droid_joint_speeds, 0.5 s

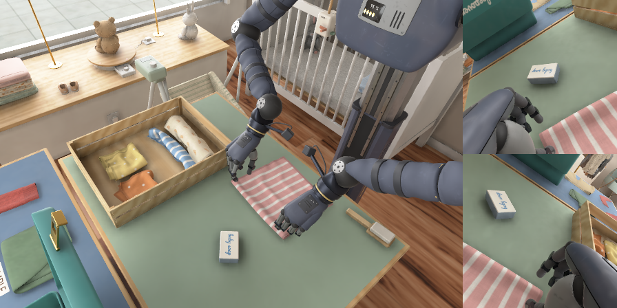R joints 19 36 -69 105 -5 -64 83, 420 -112 853, 1 10 -99, 100 -8 0, 21, tips 15 22 124, 15 72 125, 6 44 74, -10 40 66, -22 39 60. L joints 62 32 -122 101 2 -52 119, 436 87 852, -2 -18 -98, -100 8 1, 22, tips 15 -21 125, 15 -72 125, 6 -43 74, -10 -41 66, -21 -39 60. Torso joints 879. Base. Camera 870 332 1604, -46 -51 -72, -77 64 3

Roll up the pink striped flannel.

[-0.02, -0.03, 0.00, -0.10, -0.04, 0.06, 0.03, 0.78, 0.000, 0.000, 0.000, 0.000, 0.000, 0.000, 0.000, 0.000, 0.000, 0.000, 0.000, 0.000, 0.000, 0.000, 0.000, -0.02, -0.06, -0.03, -0.12, -0.02, 0.08, 0.03, 0.77, 0.000, 0.000, 0.000, 0.000, 0.000, 0.000, 0.000, 0.000, 0.000, 0.000, 0.000, 0.000, 0.000, 0.000, 0.000, -0.001, 0.000, 0.000, 0.000]
